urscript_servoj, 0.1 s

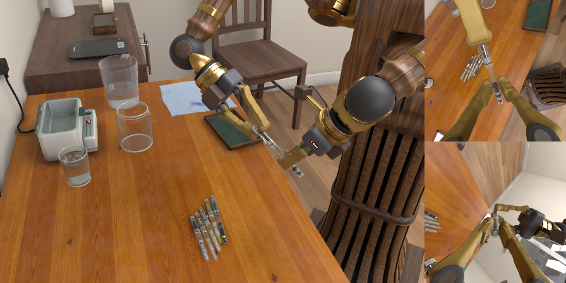R joints 134 12 -16 92 59 -75 -55, 501 -226 229, 7 82 -57, -4 57 82, 12. L joints 123 -17 30 66 21 -44 98, 507 -152 186, -5 -56 -82, -100 9 0, 11. Torso joints 341. Camera 1113 33 666, -70 -42 -58, -51 86 0
servoj([2.3471, 0.2100, -0.2751, 1.5971, 1.0275, -1.3132, -0.9633]) # right
rq_move(224) # right
servoj([2.1411, -0.2884, 0.5229, 1.1591, 0.3729, -0.7611, 1.7175]) # left
rq_move(228) # left
set_torso([0.341])

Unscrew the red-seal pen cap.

servoj([2.3686, 0.2981, -0.1895, 1.5996, 0.9314, -1.2337, -1.5300]) # right
rq_move(255) # right
servoj([2.1408, -0.2884, 0.5244, 1.1583, 0.3722, -0.7623, 1.7145]) # left
rq_move(255) # left
